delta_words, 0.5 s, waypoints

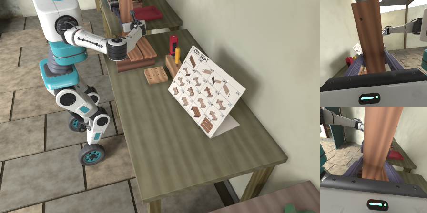R -200 731 1497, -36 26 90, 93 0 37, 80. L -208 694 1519, 37 0 -93, -93 0 -37, 79. Base. Camera 998, 0 70 71, 100 0 0

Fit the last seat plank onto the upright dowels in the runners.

R right 1 up 2 near 3 tipaway 0 open 17 L right 0 tipaway 0 close 13 B500500500
